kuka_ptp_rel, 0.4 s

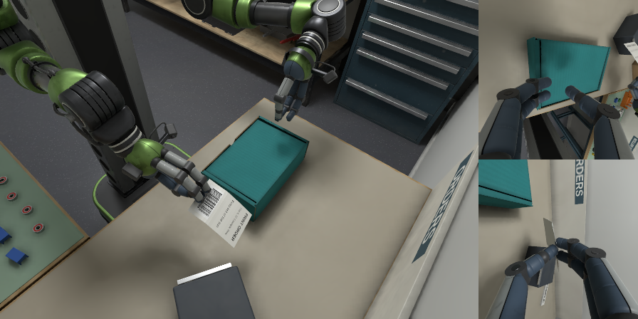R joints -1 -15 118 7 -71 -12, 546 -174 977, 93 21 -31, 31 6 95, 0, tips 0 -9 145, 12 4 146, -12 3 146. L joints 10 8 92 71 -99 94, 528 124 951, 8 -49 -87, 1 -87 49, 21, tips 0 20 146, 12 -19 146, -12 -19 147. Torso joints 709. Base. Camera 787 -359 1447, -39 48 -78, 76 65 2

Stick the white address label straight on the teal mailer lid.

R: PTP_REL {A1 3.32, A2 1.82, A3 -1.60, A4 9.16, A5 -5.20, A6 -18.72}
R: GRIP(0.3)
L: GRIP(21.8)
